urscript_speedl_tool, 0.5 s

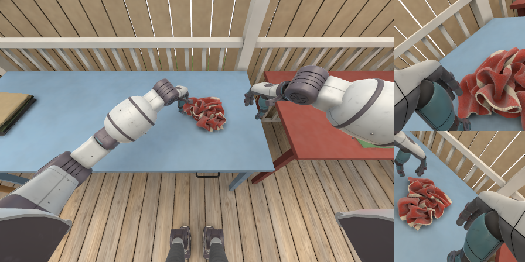R 254 511 436, 0 100 0, -31 0 95, 60, tips 21 18 153, 30 98 154, 6 98 155. L -77 634 567, 2 100 6, -18 6 -98, 53, tips 21 -21 154, 30 -94 155, 6 -95 154. Base. Head 0 58. Camera 1504, 0 85 53, 100 0 0

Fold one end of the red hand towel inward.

speedl(in_tool([0.000, 0.000, 0.000, 0.00, 0.00, 0.00]), a=5) # right
rq_move(127) # right
set_thumb([0.000, 0.000, 0.000]) # right
set_index([0.000, 0.000, 0.000]) # right
set_middle([0.000, 0.000, 0.000]) # right
speedl(in_tool([0.000, 0.002, 0.034, -0.01, -0.01, -0.01]), a=5) # left
rq_move(141) # left
set_thumb([0.000, 0.000, 0.000]) # left
set_index([0.000, 0.000, 0.000]) # left
set_middle([0.000, 0.000, 0.000]) # left
set_base([0.000, 0.000, 0.000])
set_head([0.00, 0.00])
